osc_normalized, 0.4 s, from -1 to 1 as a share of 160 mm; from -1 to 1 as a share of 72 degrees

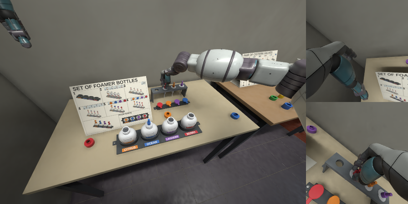R 824 -277 131, 0 0 -100, 99 15 0, 8, tips 21 42 153, 34 71 154, 9 71 154. L 700 300 502, -2 0 -100, -85 -52 1, 119, tips 21 14 152, 30 -130 154, 6 -130 154. Base. Head -14 44. Camera 214 -20 581, 70 -18 -69, -25 -97 0

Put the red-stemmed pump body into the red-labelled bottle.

[0.001, -0.001, 0.150, 0.000, 0.000, 0.000, 1.00, 0.000, 0.000, 0.000, 0.000, -0.007, -0.001, 0.000, 0.000, 0.000, 0.000, 0.000, 0.000, 0.000, 0.000, 0.000, -1.00, 0.000, 0.000, 0.000, 0.000, 0.000, 0.000, 0.000, 0.000, 0.000, 0.000, 0.000, 0.000, 0.000, 0.000]
